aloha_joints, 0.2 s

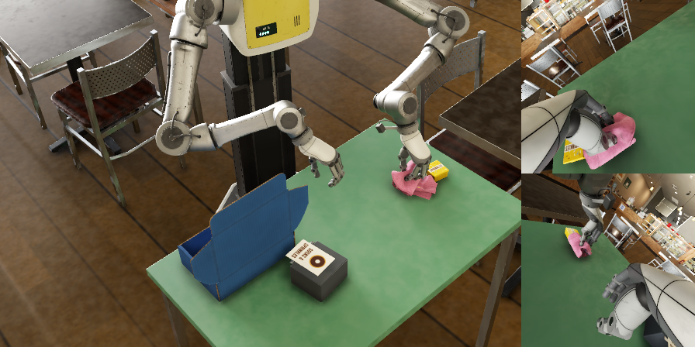R joints 30 36 -61 124 21 -72 40, 505 -40 119, 0 0 -100, 77 64 0, 36, tips 14 25 134, 25 77 135, 7 77 135, -11 77 131. L joints 42 52 -75 113 30 -74 98, 562 210 62, -20 -12 -97, -93 -30 23, 6, tips 17 -41 134, 27 -62 135, 6 -65 134, -11 -60 131. Torso joints 841. Base. Camera 1817 -717 1536, -68 25 -69, 40 91 -8
[0.739, 0.913, -1.312, 1.976, 0.518, -1.287, 1.707, 0.06, 0.017, -0.041, 0.134, 0.027, -0.062, 0.135, 0.006, -0.065, 0.134, -0.011, -0.060, 0.131, 0.527, 0.620, -1.057, 2.158, 0.364, -1.253, 0.692, 0.35, 0.014, 0.025, 0.134, 0.025, 0.077, 0.135, 0.007, 0.077, 0.135, -0.011, 0.077, 0.131, 0.841, 0.000, 0.000, 0.000]

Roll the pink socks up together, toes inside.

[0.801, 0.911, -1.257, 1.864, 0.801, -1.270, 1.619, 0.00, 0.021, -0.075, 0.117, 0.022, -0.043, 0.127, 0.006, -0.057, 0.131, -0.011, -0.057, 0.129, 0.527, 0.620, -1.058, 2.157, 0.364, -1.252, 0.691, 0.35, 0.014, 0.024, 0.134, 0.025, 0.077, 0.135, 0.007, 0.077, 0.135, -0.011, 0.077, 0.131, 0.841, 0.000, 0.000, 0.000]
